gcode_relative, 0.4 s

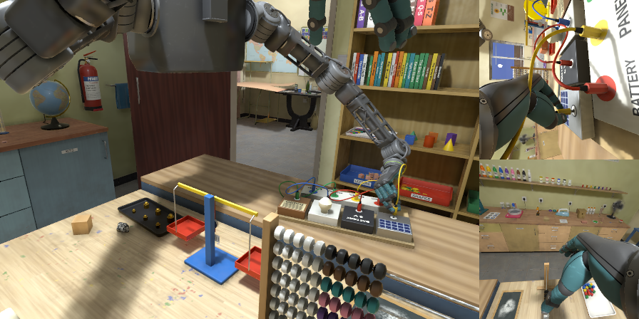R 616 -205 565, 10 44 -89, 98 -19 1, 96, tips 15 -12 123, 21 106 124, 4 106 125, -13 107 122. L 505 419 79, 66 -28 -70, 36 93 -3, 1, tips 16 -36 124, 16 -59 125, 7 -45 63, -10 -43 55. Base. Camera 801 -549 539, -69 64 -33, 68 74 2

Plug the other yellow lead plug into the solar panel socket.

T2 G91 G1 X0.6 Y-0.2 Z-6.7 A0.0 B0.0 C0.0 S0.0
